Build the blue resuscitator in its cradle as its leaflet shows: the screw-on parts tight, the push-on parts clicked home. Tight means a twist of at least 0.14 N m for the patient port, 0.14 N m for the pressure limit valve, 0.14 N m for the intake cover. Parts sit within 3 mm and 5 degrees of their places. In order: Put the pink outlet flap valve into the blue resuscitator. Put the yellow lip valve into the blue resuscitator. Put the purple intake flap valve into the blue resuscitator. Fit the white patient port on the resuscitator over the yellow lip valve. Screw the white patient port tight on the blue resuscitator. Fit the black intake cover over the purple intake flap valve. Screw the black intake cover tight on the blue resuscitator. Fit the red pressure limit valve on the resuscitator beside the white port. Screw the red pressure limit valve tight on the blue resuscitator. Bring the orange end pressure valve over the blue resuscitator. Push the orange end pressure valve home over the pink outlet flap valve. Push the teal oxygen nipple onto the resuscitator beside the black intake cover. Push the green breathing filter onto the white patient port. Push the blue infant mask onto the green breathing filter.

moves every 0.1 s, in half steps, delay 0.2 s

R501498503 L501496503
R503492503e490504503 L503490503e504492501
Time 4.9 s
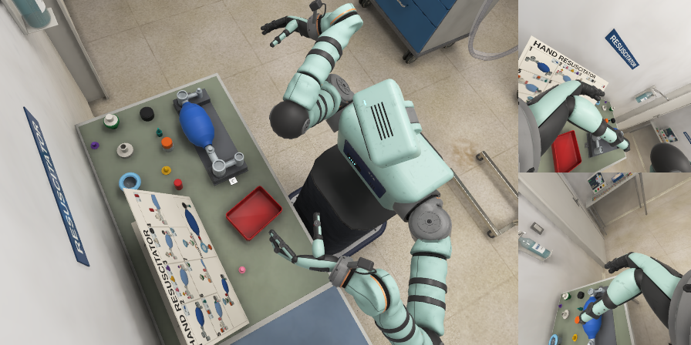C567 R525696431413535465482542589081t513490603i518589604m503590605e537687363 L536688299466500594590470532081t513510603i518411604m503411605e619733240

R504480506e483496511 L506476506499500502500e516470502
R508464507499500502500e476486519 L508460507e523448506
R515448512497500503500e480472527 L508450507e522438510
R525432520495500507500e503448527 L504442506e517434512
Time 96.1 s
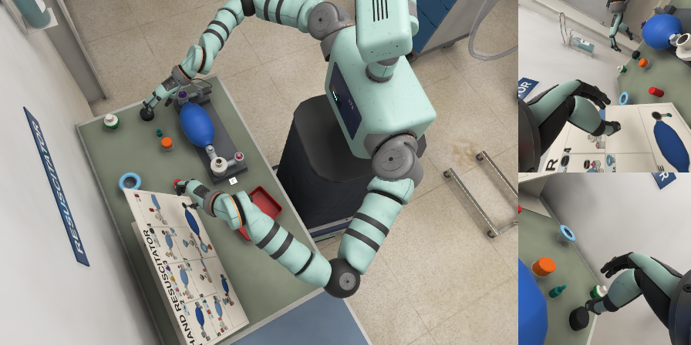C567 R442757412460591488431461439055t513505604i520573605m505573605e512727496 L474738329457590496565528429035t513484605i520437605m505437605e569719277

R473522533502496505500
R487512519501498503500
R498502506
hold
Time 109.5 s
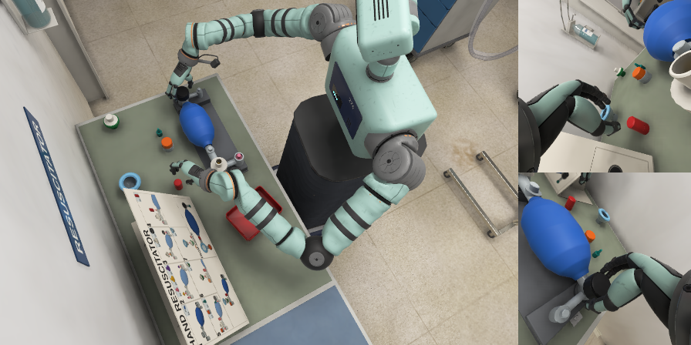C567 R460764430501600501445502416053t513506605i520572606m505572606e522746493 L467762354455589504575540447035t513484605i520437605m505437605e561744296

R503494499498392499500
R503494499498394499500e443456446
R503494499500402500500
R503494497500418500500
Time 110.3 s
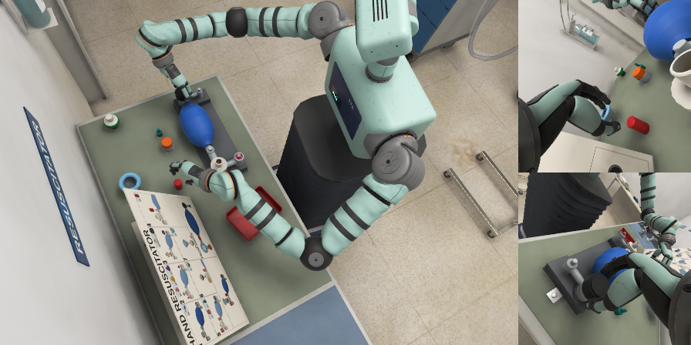C567 R460763430501600500567500426052t513507605i520572606m506572606e505732478 L467762354455589504575540447035t513484605i520437605m505437605e561744296

Rt500503500i500498500m500497500
Rt500505500i500496500m500495500
Rm500495500
R504496501t499505500i500496500m500495500
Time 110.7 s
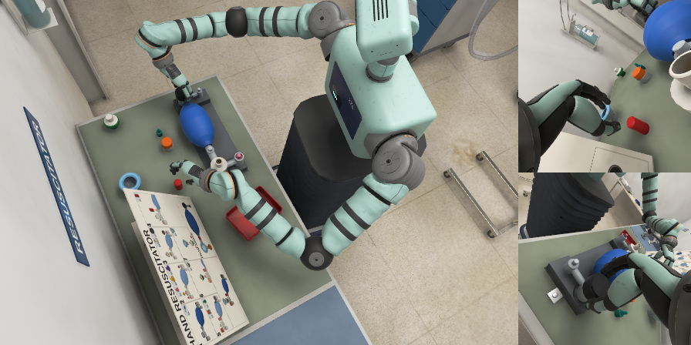C567 R460763430501600500568500426052t513507605i520572606m506571606e505732478 L467762354455589504575540447035t513484605i520437605m505437605e561744296

R504496501t499504500i500495500m500494500
Rt500504500i500495500m500497500
Rt500499500i500495500m500500499
Rt500503500i500499500m500497499
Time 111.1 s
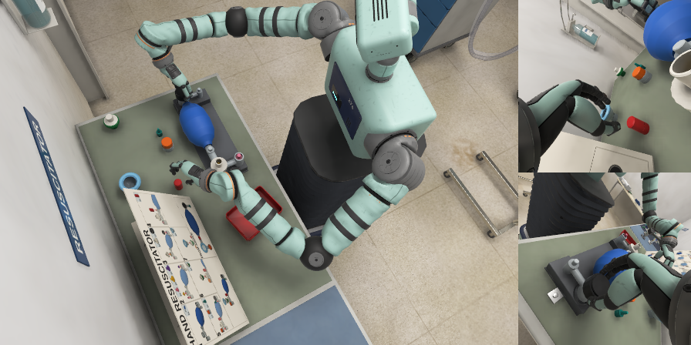C567 R460763430501600500568500426042t513512605i520567606m506566606e505732478 L467762354455589504575540447035t513484605i520437605m505437605e561744296

Rt501511498i500496499m500493498
Rt501519497i499493499m500490498
Rt501520496i499491498m500490497
Rt501513498i499495499m500493498
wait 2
R503496499500506500500t500513498
R503496499500534500500
R504496499502566501500e533540531
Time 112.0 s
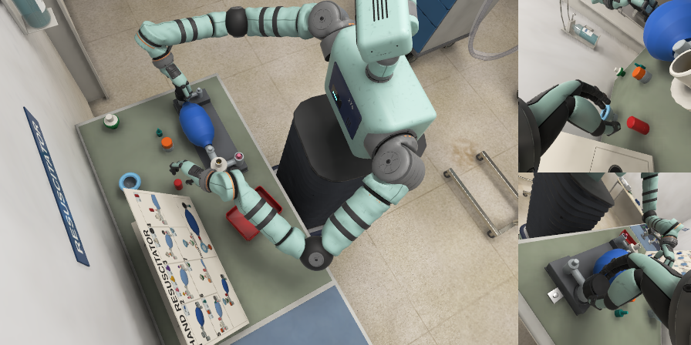C567 R460763430501600500568500426039t513513604i520565605m506565605e505732478 L467762354455589504575540447035t513484605i520437605m505437605e561744296

R504496501499590502500
R502496501499604502500t502514498i500494500m499492499
R502496501499608502500t502516497i500493499m499491498e555542543
R502498501499608502500t502518497i499492499m499490498
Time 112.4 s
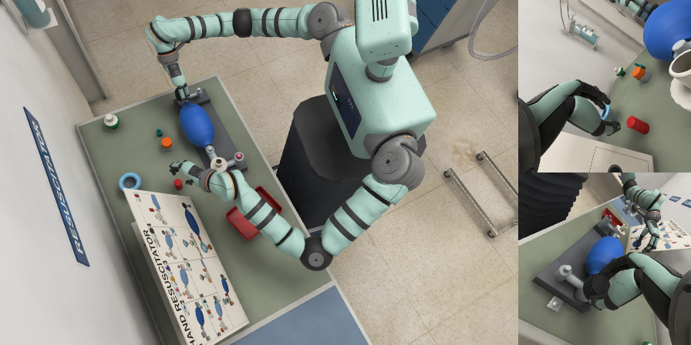C567 R460763430501600501529500404039t512513604i520565605m506565605e512739485 L467762354455589504575540447035t513484605i520437605m505437605e561744296

R502498501498608499500t502518496i499491498m500489497e542528526
R502498501498608499500
R503498499499608502500e515518499
R504498499501606503500
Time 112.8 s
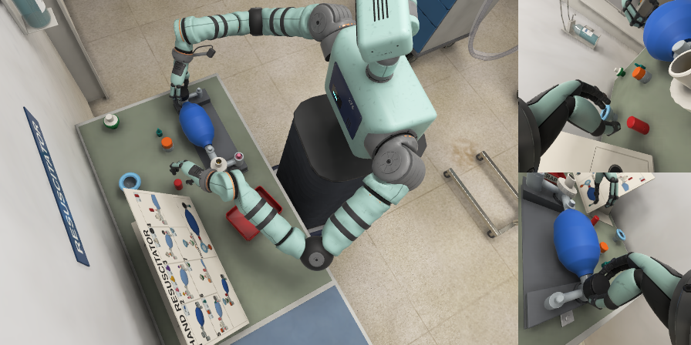C567 R460763430500600500450500414038t513514604i520565605m505565605e523746494 L467762354455589504575540447035t513484605i520437605m505437605e561744296

R504496501500608500500e487518459
R502496501500606500500
R503496499500598500500
R503496499499582502500t499518497e486532414
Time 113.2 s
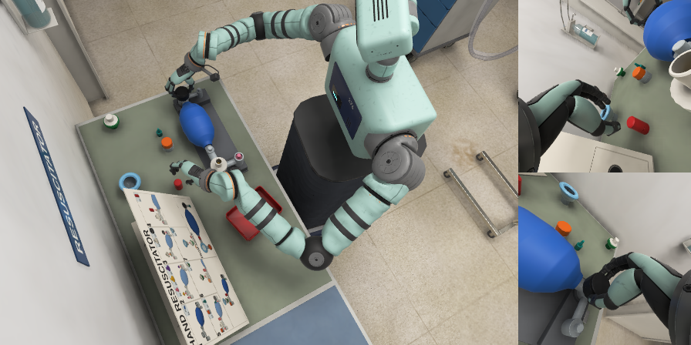C567 R461763430500600499402500478038t514514604i520565605m506565605e524750491 L467762354455589504575540447035t513484605i520437605m505437605e561744296

R502496501501548503500
R502496501502516501500
Rt500515497i499493499m500491498
Rt500512498i499495500m500493499
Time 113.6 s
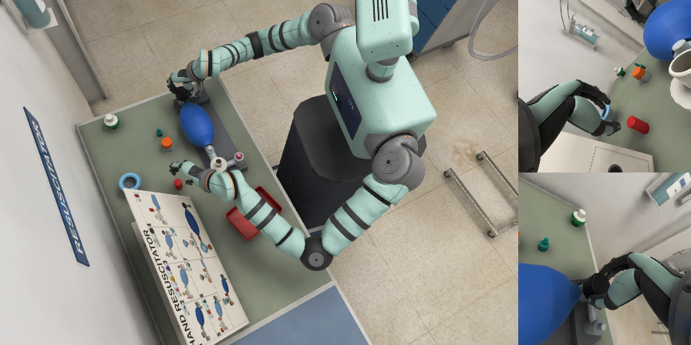C567 R460763430498600499406499535039t513514604i520564605m506565605e521756476 L467762354455589504575540447035t513484605i520437605m505437605e561744296

Rt500510499i499496500m500494499
R504496501500502500500t500504500i500498500m500498500
R504496501500504500500t500499500i500500499m500500499
Rt500499500i500501500m500501500
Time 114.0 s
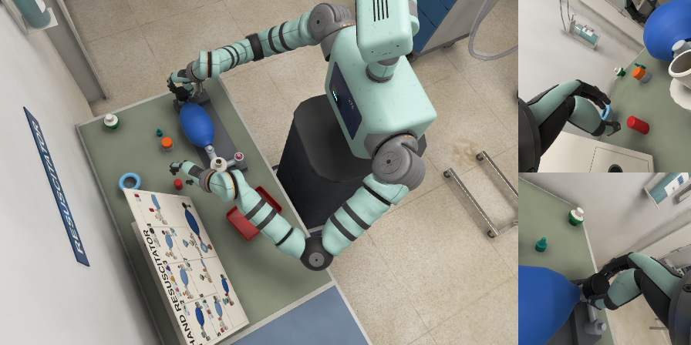C567 R460763430499600500407499537039t513513605i520565605m506565606e521756475 L467762354455589504575540447035t513484605i520437605m505437605e561744296

R504496501500494500500t500498500i500502500m500502500
R504496501500464500500t500498500i500503500m500502500
R502498501500430500500t500494500i500506500m500505500
R502498501499408497500t500495500m499505500
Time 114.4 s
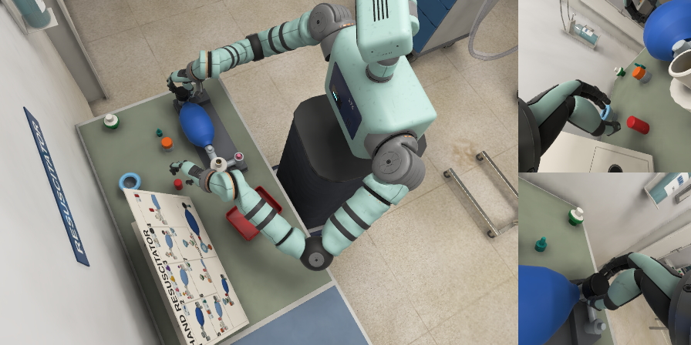C567 R461763430499600500406499533043t513511605i521567605m506567606e521756475 L467762354455589504575540447035t513484605i520437605m505437605e561744296

R502494501499396497500t500497500i499503500e518472568
R502494501498390499500m499501500
R502494501497390501500
R500494500497390501500e493484508
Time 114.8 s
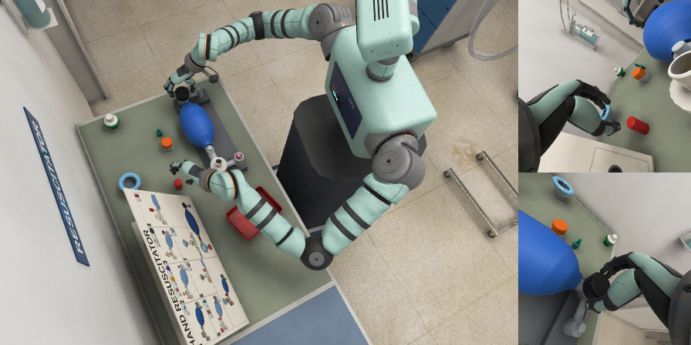C567 R461763430501600500407501464053t513507605i520572605m505572606e523749492 L467762354455589504575540447035t513484605i520437605m505437605e561744296

R500496500498392499500
R501494498498392499500e463478474
R503494499499392502500
R503496499499392502500
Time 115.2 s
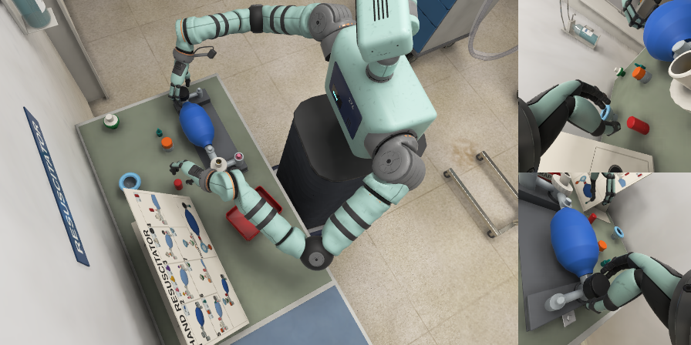C567 R460763431501600500463501407053t513507605i520572605m505572606e522744495 L467762354455589504575540447035t513484605i520437605m505437605e561744296

R503494499500394500500e442460443
R503494499500402500500
R503494497500416500500
R503494499500450500500
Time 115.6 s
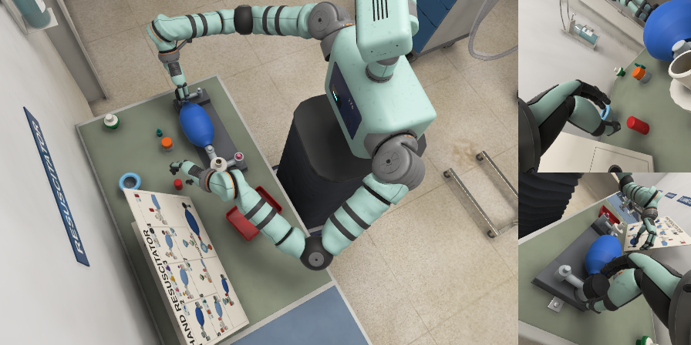C567 R460763431500600500550499414053t513507605i520572605m505572606e508735483 L467762354455589504575540447035t513484605i520437605m505437605e561744296

hold
hold
hold
hold
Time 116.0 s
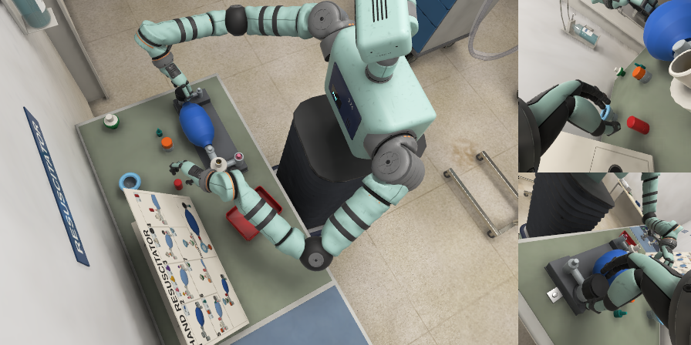C567 R460763430501600499568499427053t513507605i520572605m505572606e505731479 L467762354455589504575540447035t513484605i520437605m505437605e561744296

hold
hold
R505498498
hold
hold
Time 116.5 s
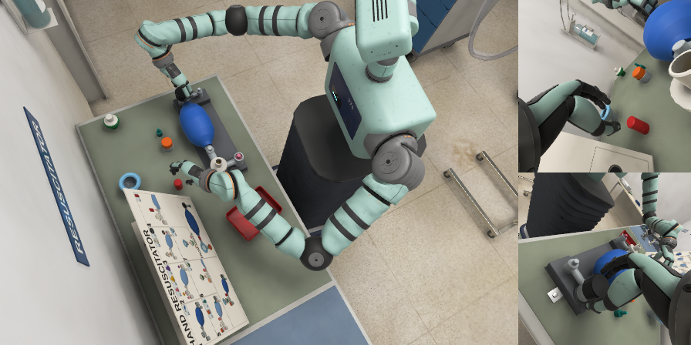C567 R460763430501600500568499427053t513507605i520572605m505572606e505731479 L467762354455589504575540447035t513484605i520437605m505437605e561744296

hold
Rt500504500i500495500m500495500
R501498498
Rt500504500i500495500m500495500
Rt500504500i500495500m500495500
Rt500504500i500495500m500494500
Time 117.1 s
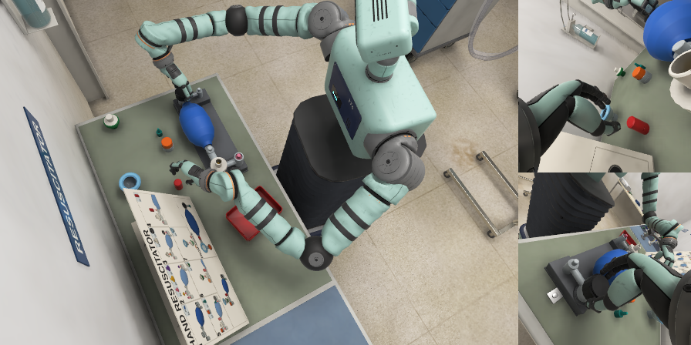C567 R460763430501600500568499427047t513509605i520568605m505569606e505731479 L467762354455589504575540447035t513484605i520437605m505437605e561744296

R504496501500506500500t499500500i500495500m500494500
R504496501500534500500t500503500i500499500m500498499
R502496501502568501500t501511498i500496499m500495498
R502498501499590502500t502519497i499494499m500493497e546546544
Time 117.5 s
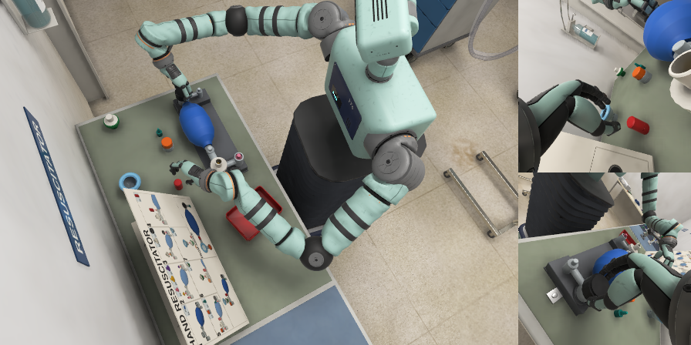C567 R461763430501600500567499425041t513511605i520565605m505564606e505732479 L467762354455589504575540447035t513484605i520437605m505437605e561744296

R502498501499604502500t502520496i499492498m500491497
R504496501500608500500t502520496i499490498m500489497e556540545
R502496501499608502500
R502496501499608502500m500488497e542524530
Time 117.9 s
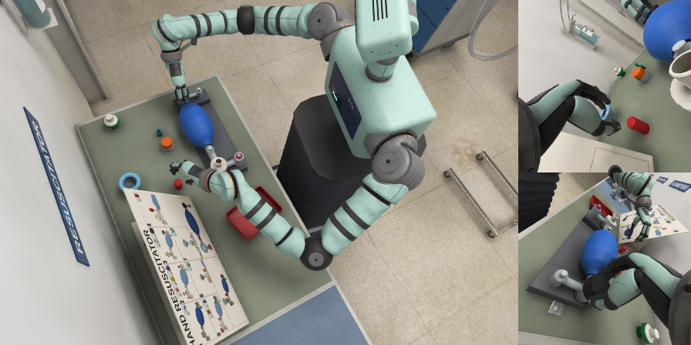C567 R460763430500600500510500400039t513513604i520564605m505564605e515740489 L467762354455589504575540447035t513484605i520437605m505437605e561744296

R504496501497608501500
R502496501497608501500e513516500
R502496501500608500500
R504498499500610500500e483516460
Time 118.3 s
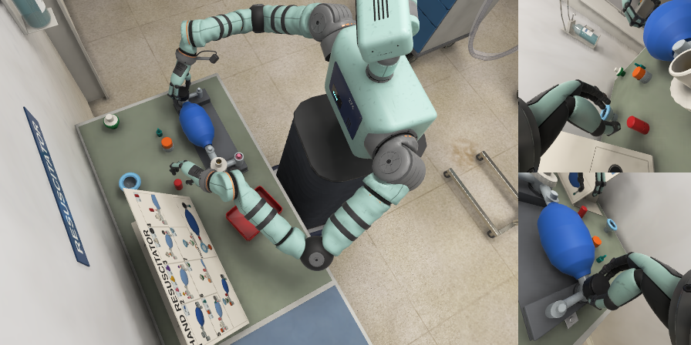C567 R460764430500600500434500425038t513513604i520564605m505565605e524745497 L467762354455589504575540447035t513484605i520437605m505437605e561744296

R504496499501608503500
R504496501501598503500
R502496501502582501500
R503496499502548501500
